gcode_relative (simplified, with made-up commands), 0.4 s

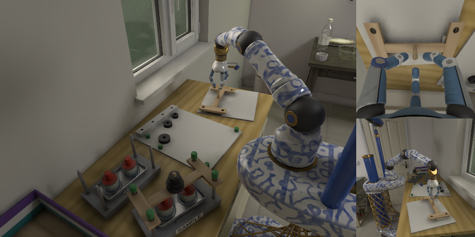R 488 -453 124, -1 1 -100, 41 91 1, 36, tips 0 -26 146, 23 13 147, -23 13 147. Base. Camera 102 694 744, 41 -71 -58, -88 -47 -5

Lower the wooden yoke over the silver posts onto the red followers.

G91 G1 X1.8 Y-1.5 Z-30.7 A0.0 B0.0 C0.0 S26.3
M100 (thumb) 0.0 5.1 0.0
M100 (index) -4.1 -3.1 0.0
M100 (middle) 3.9 -3.2 0.1
